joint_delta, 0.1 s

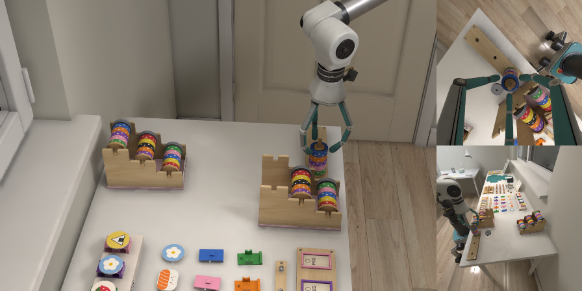R joints 85 116 -99 133 -101 74 108, 226 -434 103, 4 -2 -100, -2 100 -2, 51, tips 0 -31 199, 28 17 200, -28 16 200. Torso joints 325. Base. Camera 629 727 1115, -10 -76 -64, -99 15 -2

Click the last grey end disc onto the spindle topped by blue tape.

R531480551481554569544523t500488500i510505500m490506500 B500500500
